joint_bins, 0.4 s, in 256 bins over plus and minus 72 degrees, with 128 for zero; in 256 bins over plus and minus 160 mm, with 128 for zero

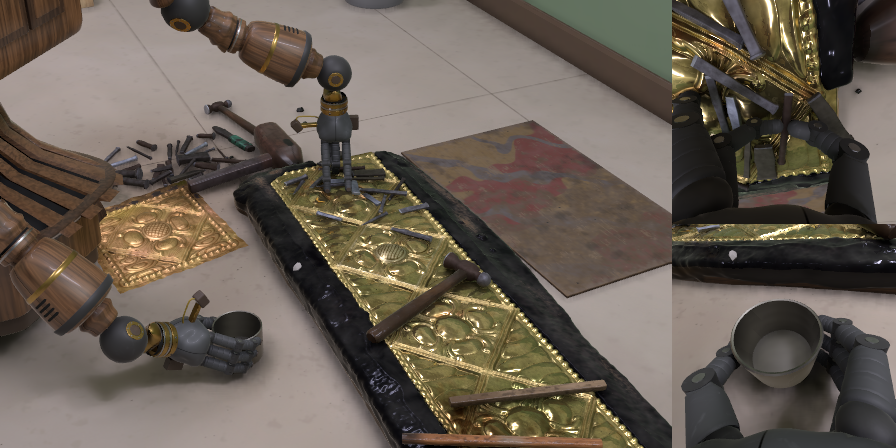R joints 7 -5 39 86 -45 -35, 481 -1 38, 47 76 -45, 85 -53 -1, 83, tips 0 -56 145, 23 43 147, 0 45 147, -23 44 147. L joints 17 33 41 36 -65 -92, 450 580 74, 1 -1 -100, -42 91 -2, 4, tips 0 13 129, 23 -93 137, 0 -8 130, -23 -97 134. Torso joints 239. Camera 1115 -1171 1136, -30 79 -54, 94 35 0

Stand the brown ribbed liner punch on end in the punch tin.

128 128 128 128 128 128 139 128 128 128 128 128 128 128 128 128 128 128 128 123 131 140 130 122 133 0 128 128 128 128 134 131 128 128 128 128 129 129 128
